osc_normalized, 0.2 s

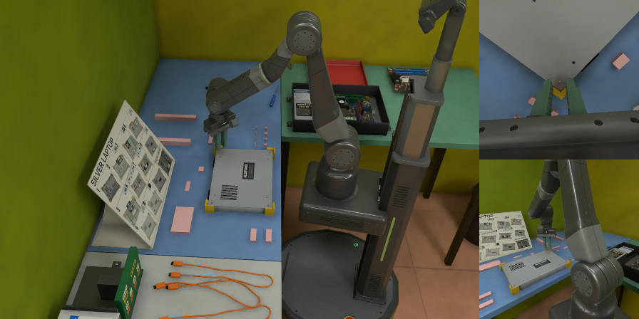R 486 -4 58, -1 0 -100, 57 82 0, 18. Base. Camera 95 1314 1151, 18 -74 -65, -97 -24 0

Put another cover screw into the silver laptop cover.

[-0.052, -0.077, 0.040, 0.004, -0.010, 0.098, 0.67, 0.000, 0.000, 0.000]
